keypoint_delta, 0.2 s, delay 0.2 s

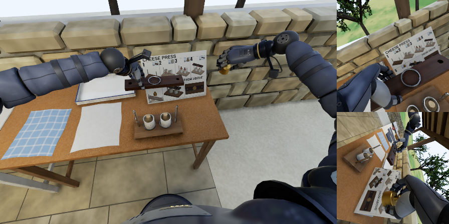R 269 410 554, -10 86 49, -99 -12 0, 39, tips 15 20 125, 21 73 126, 4 75 125, -13 68 122, -27 70 109. L -120 438 490, 25 97 4, 14 0 -99, 51, tips 16 -12 125, 22 -78 126, 4 -78 125, -12 -78 121, -27 -77 109. Base. Camera 753, 0 81 59, 100 0 0

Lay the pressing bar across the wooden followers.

R451533468519497490553501515t502528492i499484496m500489497r500500500l500500500 L498567450497500511505500482t504444477i498532490m500517496r500508499l500504500 B500500500
